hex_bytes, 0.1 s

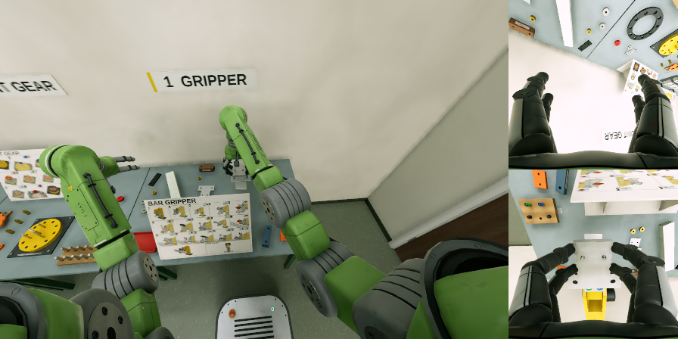R -65 558 483, 0 100 1, -100 0 -8, 49, tips 18 -32 146, 18 33 146, -18 33 146, -18 -33 146. L -522 486 407, -37 77 52, -81 0 -58, 126, tips 18 74 147, 18 -74 147, -18 -74 147, -18 74 147. Base. Camera 1646, 0 76 65, 100 0 0

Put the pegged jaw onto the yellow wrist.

7D9806820800800800BAC800800800800800800800800800800800800800800800800800800000800800800800800800800800800800800800800800800
